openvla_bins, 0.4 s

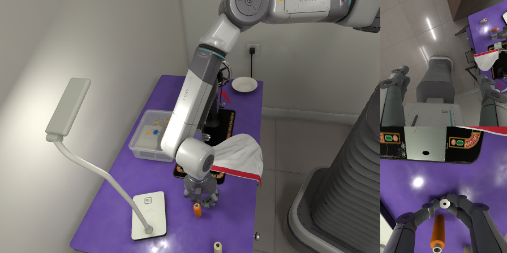R 40 235 755, 10 68 72, 99 3 -16, 12, tips 0 -15 145, 12 14 147, -12 14 147. L 409 -23 291, 10 68 72, -79 -39 48, 126, tips 0 75 145, 12 -74 147, -12 -74 147. Camera 727, -10 -68 -72

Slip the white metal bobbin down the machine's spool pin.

128 107 107 128 128 128 0 128 126 129 128 128 128 128 127 128 128 128 128 128 128 128 255 128 128 128 128 128 128 128 128 128
